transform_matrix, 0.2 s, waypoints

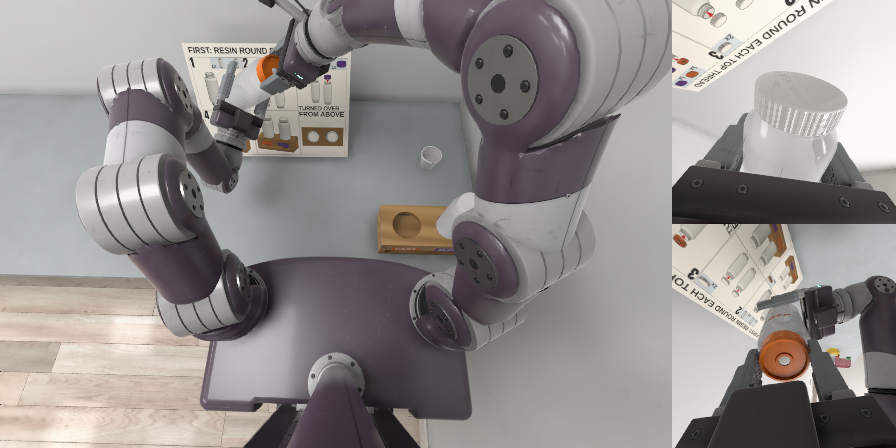R 461 133 375, 32 64 -69, -95 19 -26, 55. L 527 208 299, 87 -28 41, -7 74 67, 70. Base. Head 2 68. Camera -1 3 776, 37 1 -93, 3 -100 0
right matrix: 0.036 -0.946 0.323 0.461 -0.742 0.191 0.643 0.133 -0.670 -0.263 -0.694 0.375; gripper: 0.055
left matrix: 0.492 -0.074 0.867 0.527 0.613 0.737 -0.285 0.208 -0.618 0.672 0.408 0.299; gripper: 0.070
base: 0.000 0.000 0.000
head: 0.035 1.185

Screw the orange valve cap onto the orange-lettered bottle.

right matrix: -0.371 -0.866 0.335 0.462 -0.578 0.498 0.647 0.133 -0.727 0.047 -0.685 0.375; gripper: 0.045
left matrix: 0.493 -0.136 0.860 0.527 0.613 0.755 -0.232 0.210 -0.617 0.642 0.455 0.301; gripper: 0.061
head: 0.039 1.186
